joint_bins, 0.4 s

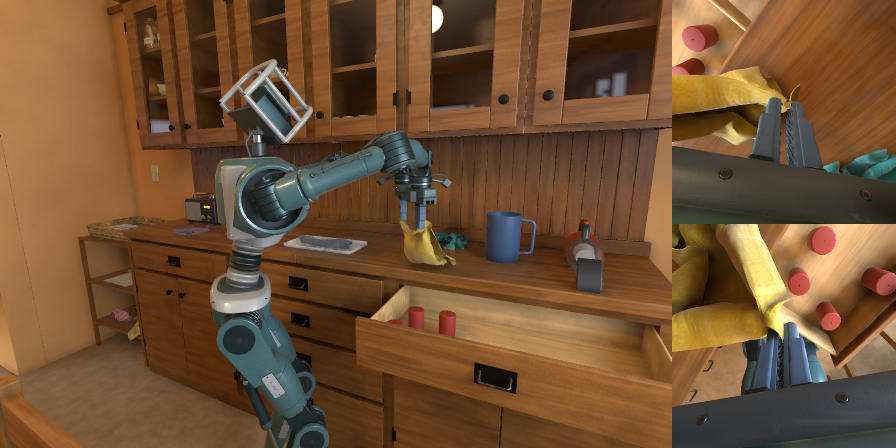R joints 111 17 -108 77 -68 84 50, 519 -64 356, 0 0 -100, 10 -100 0, 2. L joints 100 22 -91 77 98 -95 40, 527 95 356, 0 0 -100, 26 96 0, 8. Torso joints 437. Base. Camera 7 -1129 599, 21 96 -20, 97 -22 -3

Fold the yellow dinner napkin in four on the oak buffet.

128 128 128 128 128 128 128 0 128 128 128 128 128 128 128 14 128 128 128 128
